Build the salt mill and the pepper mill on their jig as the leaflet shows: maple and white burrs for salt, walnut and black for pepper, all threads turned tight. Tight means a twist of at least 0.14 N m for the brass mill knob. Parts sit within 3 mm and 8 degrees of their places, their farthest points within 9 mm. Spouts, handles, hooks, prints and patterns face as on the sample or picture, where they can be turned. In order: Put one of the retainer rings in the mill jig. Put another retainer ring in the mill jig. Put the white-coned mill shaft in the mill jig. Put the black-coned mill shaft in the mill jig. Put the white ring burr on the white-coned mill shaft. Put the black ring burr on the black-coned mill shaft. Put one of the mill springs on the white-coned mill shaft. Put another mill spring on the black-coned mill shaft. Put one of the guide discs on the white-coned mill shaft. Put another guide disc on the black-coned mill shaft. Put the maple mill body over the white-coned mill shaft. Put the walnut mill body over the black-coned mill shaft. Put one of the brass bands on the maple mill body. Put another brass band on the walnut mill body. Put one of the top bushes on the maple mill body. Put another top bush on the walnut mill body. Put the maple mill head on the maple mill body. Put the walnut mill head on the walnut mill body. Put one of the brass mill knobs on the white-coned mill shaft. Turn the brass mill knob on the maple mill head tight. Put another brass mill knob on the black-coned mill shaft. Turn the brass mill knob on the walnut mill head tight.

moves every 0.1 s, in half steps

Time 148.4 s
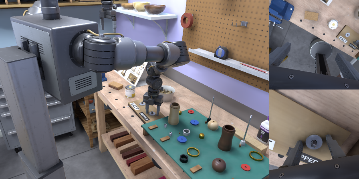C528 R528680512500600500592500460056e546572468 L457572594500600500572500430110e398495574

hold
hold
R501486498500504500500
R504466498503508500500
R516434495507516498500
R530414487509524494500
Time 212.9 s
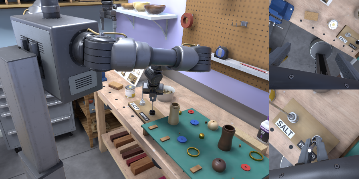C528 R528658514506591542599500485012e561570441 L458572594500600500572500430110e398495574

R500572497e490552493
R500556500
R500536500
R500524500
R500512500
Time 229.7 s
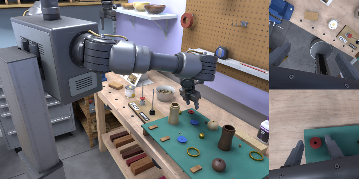C528 R585663505533591525560500420052e563574431 L457572594500600500572500430110e398496574

R500542500
R500536500
R500526500
R500514500
hold
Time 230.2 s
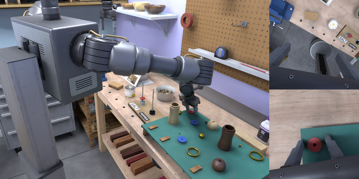C528 R586670505533591525560500420052e562578433 L458572594500600500572500430110e398496574

hold
hold
R500500500500500500477
hold
hold
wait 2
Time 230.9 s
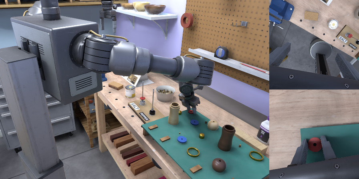C528 R585670505534591525560500420032e562578433 L458572594500600500572500430110e398496574

hold
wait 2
R496488499500494500500
R489474502500486500500
R471454506500476500500
R447440511500470500500
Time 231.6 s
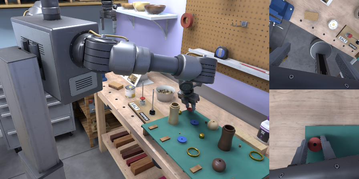C528 R582665506531591529568500427032e563575430 L458572594500600500572500430110e398496574

R425430514500468500500e511454488
R415426514500470500500
R408428514500474500500
R406430515500478500500
R405432517500480500500
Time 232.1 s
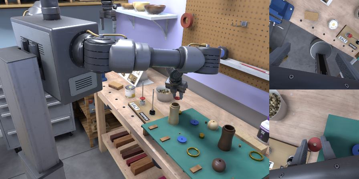C528 R561647509524590535583500444032e565565430 L458572594500600500572500430110e398496574

R404434516499480502500
R402436514499476502500
R401440516499474502500
R402450514500472500500e492460544
R409462515500468500500
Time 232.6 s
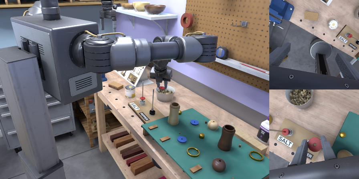C528 R538633513516590540593499463032e563557438 L458572594500600500572500430110e398496574

R427482511500466500500
R444500508499466502500
R466514505499472502500
R486518502499480502500
R497512500500490500500
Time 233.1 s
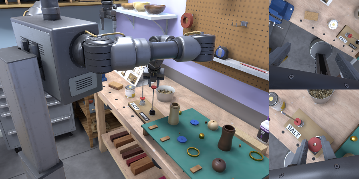C528 R528634514507591541599500485032e562557441 L458572594500600500572500430110e398496573

R498504499
hold
hold
R500500500
R500504500
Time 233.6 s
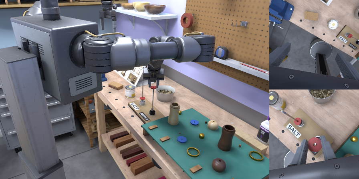C528 R528634514507591542599499485032e562557441 L457572594500600500572500430110e398496574

R500512500
R500518500
R500524500
R500536500
R500556500
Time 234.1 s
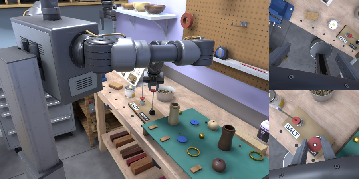C528 R528640514507591542599500485032e562561441 L457572594500600500572500430110e398496574

R501576498
R501586498
R501586498
R500582500
R498572499
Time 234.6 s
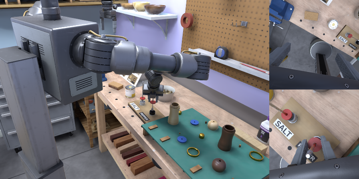C528 R528661514507591541599500485032e561576439 L458572594500600500572500430110e398496574

R498556499e492534497
R500538500
R500526500
R500518500
hold
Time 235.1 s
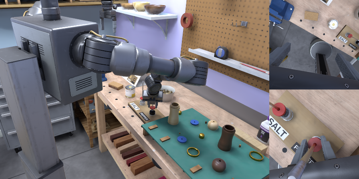C528 R528668514507591542599499485032e559582439 L457572594500600500572500430110e398496573

hold
hold
hold
R500502500499500502520
hold
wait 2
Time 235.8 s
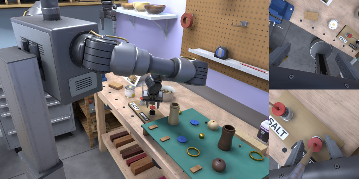C528 R528669514506591541599500485052e559582439 L458572594500600500572500430110e398496573

hold
hold
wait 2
R499486492500500500515
R499468484
R501438468501502498500
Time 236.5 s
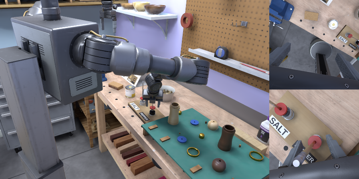C528 R528665513506591541599500485064e560580438 L458572594500600500572500430110e398496573

R506418455500504500500
R517406440500506500500
R527406433
R545416426500506500500
R560430423499506502500e517438400
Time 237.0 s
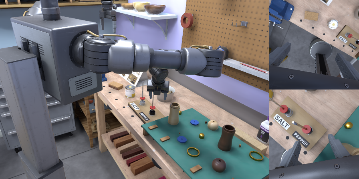C528 R534643497509590542598500481067e566566425 L457572594500600500572500430110e398496573

R572448424499506502500
R578462428500504500500
R571480438500504500500
R561490451
R544496468
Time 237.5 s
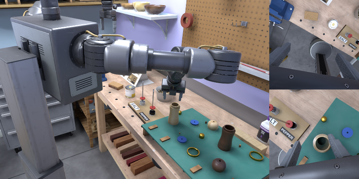C528 R551637482509591541597500478067e566559400 L458572594500600500572500430110e398496574

R529498481498502499500
R513500492
hold
hold
hold
hold
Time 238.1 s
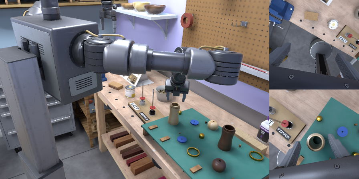C528 R553637481510591541597500477067e566559396 L458572594500600500572500430110e398496574

R500508500
R500520500
R500530500
R500532500
R500528500
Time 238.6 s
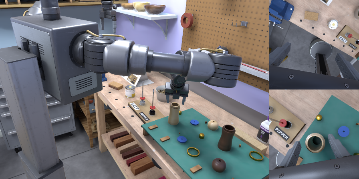C528 R553641481510591541597500477067e566562396 L458572594500600500572500430110e398496574

R498520499
hold
hold
R500500500
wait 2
R500500500500500500460
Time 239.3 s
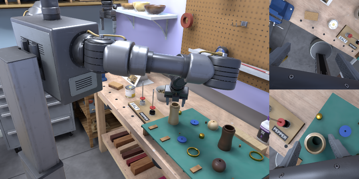C528 R553644481510591541597500477067e565564396 L458572594500600500572500430110e398496574

R500500500500500500460
R500500500500500500460
R500498500500500500460
R500498500500500500460
R500498500500500500490
R498500499500500500490
R498500499500500500490
hold
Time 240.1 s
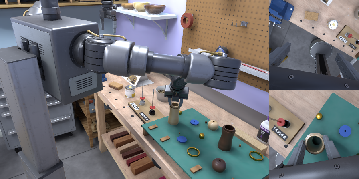C528 R553644481510591541597500477043e565564396 L458572594500600500572500430110e398496574

hold
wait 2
R499484502
R498466506
R497438525502498501500e504462521
R491422546500496500500e511450546
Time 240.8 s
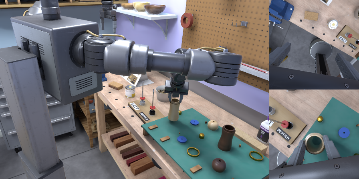C528 R553639482510591541597500477043e566560397 L458572594500600500572500430110e398496574

R486420572500496500500e511450576
R480432590e506460596
R478446603500498500500e500464607
R476456607500496500500e494468608
R470458607e487468612
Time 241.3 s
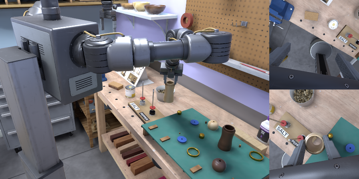C528 R548622506508591541598500481043e567550420 L458572594500600500572500430110e398496574

R458458603500496500500
R444460595
R434458593501496498500
R425462581
R417462575
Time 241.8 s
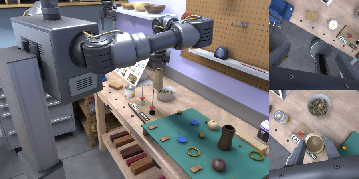C528 R534613528508591541598500483043e560543446 L458572594500600500572500430110e398496573

R413462567502498501500
R416468560e449454579
R425478551500496500500e450452567
R439486542e457464555
R460500527500498500500e474490535
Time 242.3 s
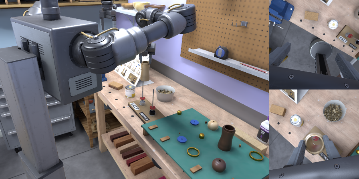C528 R515607541507591541599500485043e548534464 L457572594500600500572500430110e398496574

R476506515502498501500
hold
R500504500
R501500498
hold
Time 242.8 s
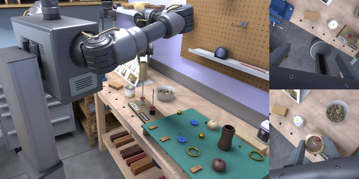C528 R514608543506591542599500486043e547535467 L458572594500600500572500430110e398496574

hold
hold
R500516500498500499500
R502536501
R500566500
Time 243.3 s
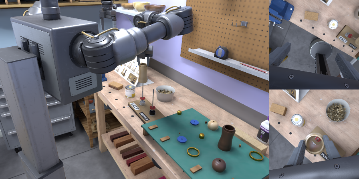C528 R514613543506591541599500486043e546536468 L457572594500600500572500430110e398496574

R502584501501500498500
R501598498
R501598498
R498586499
R498572499
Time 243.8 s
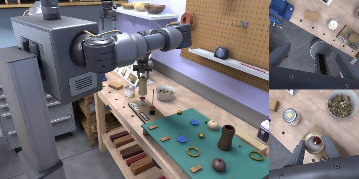C528 R514635543507591542599499486043e547552470 L458572594500600500572500430110e398496574

R498550499
R500536497
R498530499
R500532500
R500536500
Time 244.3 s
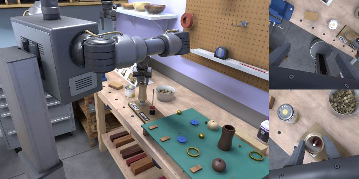C528 R514644543507591542599499486043e547560470 L457572594500600500572500430110e398496574

R501540498
R498540499e496524502
R498538499e495518504
R500532500e496518502
R501530498
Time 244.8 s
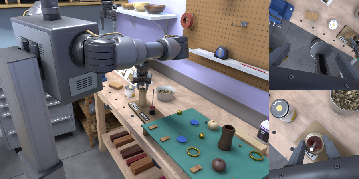C528 R514653543507590542599499486043e546566470 L457572594500600500572500430110e398496574

R500528497
R500534497
hold
hold
R501516498
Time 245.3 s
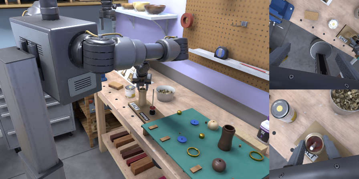C528 R514653543507590544599499485043e546567470 L457572593500600500572500430110e398496574

R501502498
R501494498
R501490498
hold
hold
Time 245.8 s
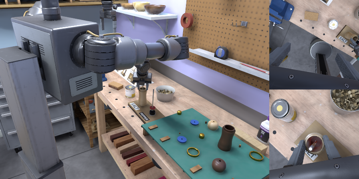C528 R514652543506591542599500486043e546566470 L458572594500600500572500430110e398496573

hold
hold
R500498500
R500500500
R500504500
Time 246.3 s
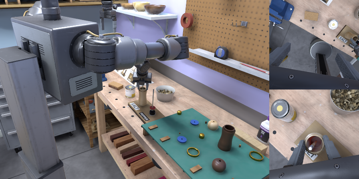C528 R514652543507591542599499486043e546566470 L458572594500600500572500430110e398496573

R500508497
hold
R501502498
hold
hold
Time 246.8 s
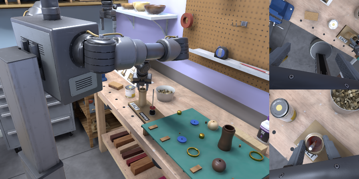C528 R514653543506591542599500486043e546567470 L458572594500600500572500430110e398496573

R500498500498500499524
R500496500
hold
hold
hold
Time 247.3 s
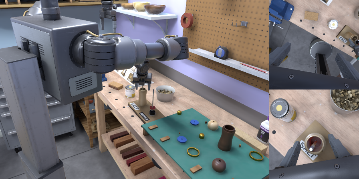C528 R514653543507591541599499486067e546566470 L458572594500600500572500430110e398496573

hold
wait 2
R500488490500504500500
R499472477500508500500
R505448456500514500500
R512432437500520500500
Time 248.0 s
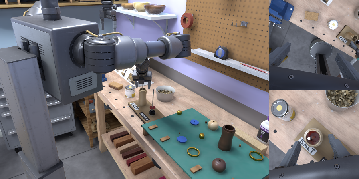C528 R514646537509591541598499479067e548563469 L458572594500600500572500430110e398496573

R525426419500524500500
R538434409500526500500
R554448403500526500500e540448433
R564462403500526500500e541458421
R573476402499524502500e542468409
